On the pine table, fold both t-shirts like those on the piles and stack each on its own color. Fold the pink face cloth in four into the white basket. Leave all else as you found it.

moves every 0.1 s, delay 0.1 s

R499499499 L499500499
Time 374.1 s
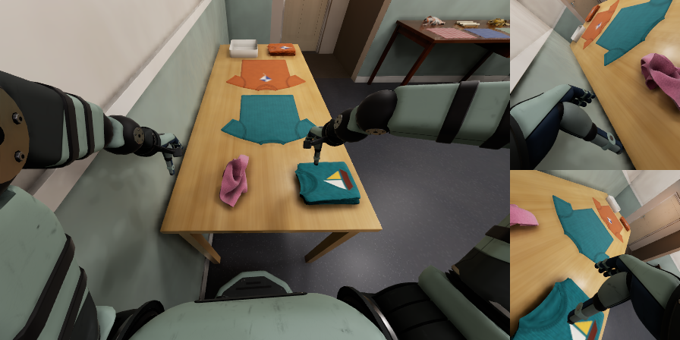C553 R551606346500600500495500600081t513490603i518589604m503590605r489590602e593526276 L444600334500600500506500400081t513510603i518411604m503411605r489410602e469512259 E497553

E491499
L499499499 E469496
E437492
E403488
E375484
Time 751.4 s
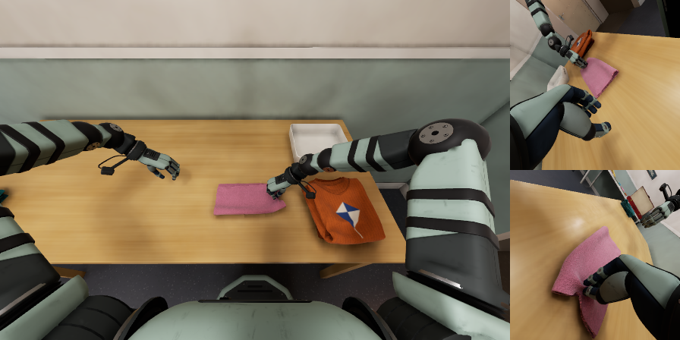C553 R524654332499600500400499496000t511529605i519540605m502542607r489538602e583555300 L426627338500600500400500501028t512481604i518440605m504441605r490440602e402543279 E500552

R501499499
hold
R501500499
hold
Rt504524491m502491495r500501500
R501502499t503515495i498496498m501498497r499506501
R502503499t502500498i500510501m500510498r499514501
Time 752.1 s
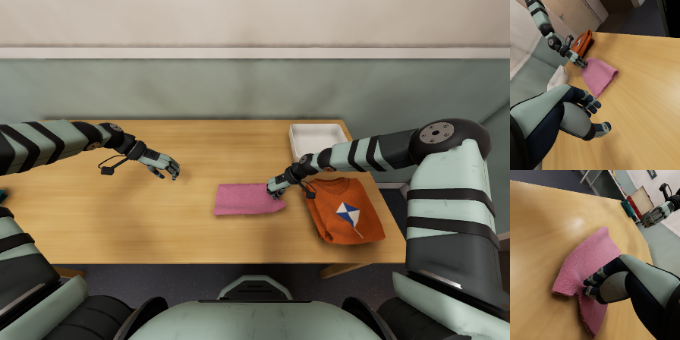C553 R524654332500600500400500497000t511530605i519541605m505543607r489539602e583555300 L426627338500600500400500501028t512481604i518440605m504441605r490440602e402543278 E500552

Rt501490499i499516500m499516498r499520500
Rt502488500i499519500m500516499r500515499
Rt502487501i499517499r501510499
Rt501491501i499507500m500504500
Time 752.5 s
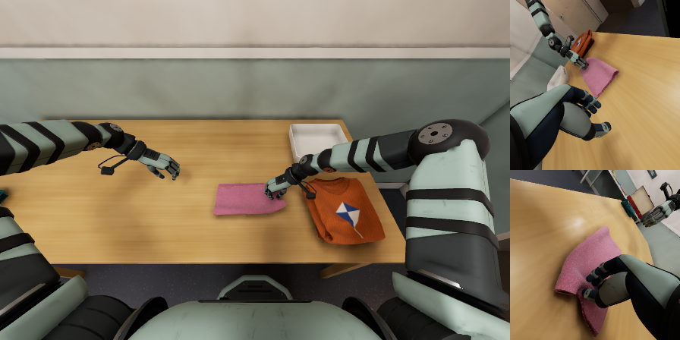C553 R524655332500600500400500497026t512520604i518559605m504560605r489558602e583555300 L426627338500600500400500501028t512481604i518440605m504441605r490440602e402543278 E500552

Rt501493500i500501500
hold
R502500499t500498500i500498500
Rt500509500i500498500m500498500r500497500
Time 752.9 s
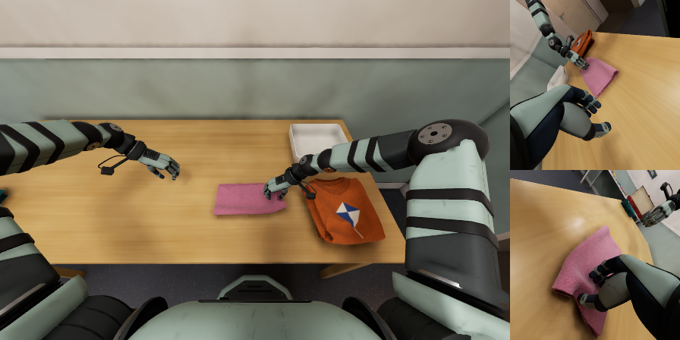C553 R524655332500600500400500496033t513514604i517560605m504560605r489560602e583555300 L426627338500600500400500501028t512481604i518440605m504441605r490440602e402543278 E500552

R502500500t501518497i500494499m500496499r500496500
R502500500t501525494i500490498m500494499
R503500499t501518495r500497500
R503500499t500507498i500496499r500496500
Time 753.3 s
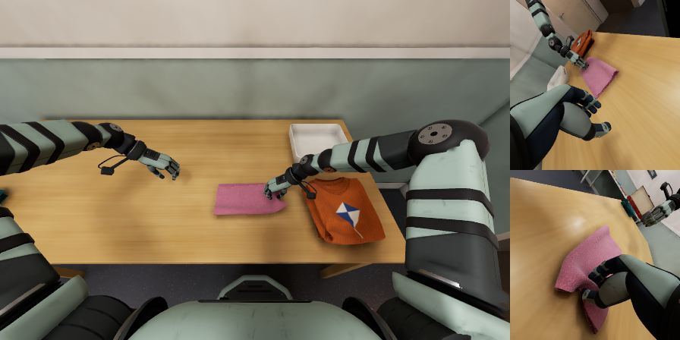C553 R524655333500600500400500496011t514532601i517554604m504556604r489556602e584555300 L426627338500600500400500501028t512481604i518440605m504441605r490440602e402543278 E500552

R503500499500500499500t500500501i500498500r500496500
Rt500498501i500499500r500496500
R502500499t499497501i500499500m500499500
Rr500497500
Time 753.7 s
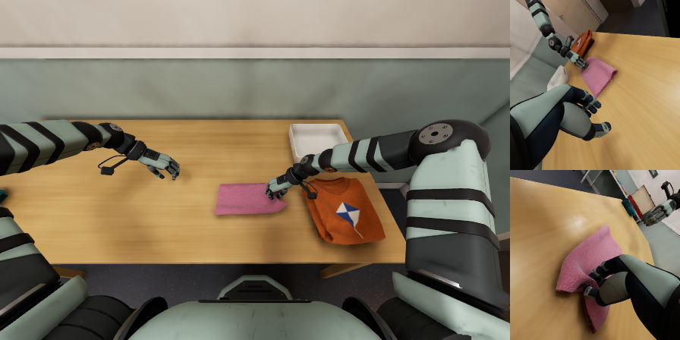C553 R525655333501600500400500496012t514530603i518555605m504555604r489553602e584555300 L426627338500600500400500501028t512481604i518440605m504441605r490440602e402543278 E500552

Rt499498501i500500501r500498500
Rt500498501
Rt500498501
Rr500499500
Rm500499500r500498500
